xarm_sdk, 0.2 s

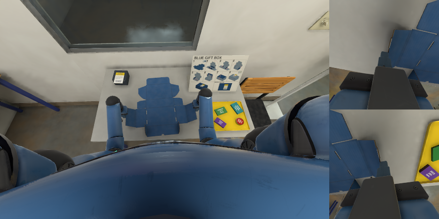R 442 -293 68, 0 -1 -100, -1 -100 1, 0. L 446 262 68, 0 1 -100, 0 -100 -1, 0. Base. Head -6 66. Camera 87 -6 918, 41 -4 -91, -11 -99 0
right.set_servo_cartesian([442.1, -292.8, 68.3, 179.4, 0.0, -0.6])
right.set_gripper_position(0)
left.set_servo_cartesian([445.9, 262.1, 68.2, -179.3, 0.0, -0.2])
left.set_gripper_position(0)
base.move(0.0, 0.0, 0.0)
head.move(-6.0, 65.9)

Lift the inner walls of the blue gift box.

right.set_servo_cartesian([442.4, -310.1, 55.0, 180.2, 0.1, -0.4])
left.set_servo_cartesian([445.9, 279.4, 54.9, -180.0, 0.1, -0.3])
